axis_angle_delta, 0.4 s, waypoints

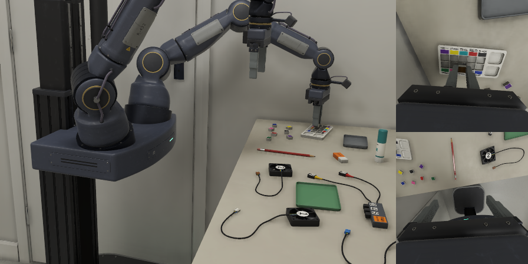R 440 67 250, 0 0 -100, 0 -100 0, 110. L 600 385 35, -1 0 -100, -18 -98 0, 18. Camera 695 -1288 475, -29 91 -29, 95 31 2

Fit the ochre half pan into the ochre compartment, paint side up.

right position: 0.0 -0.1 0.0; rotation: 0.71 -0.70 -0.06 0.1
left position: 0.0 0.0 -0.2; rotation: 0.06 -0.12 -0.99 0.9; gripper: 1.3
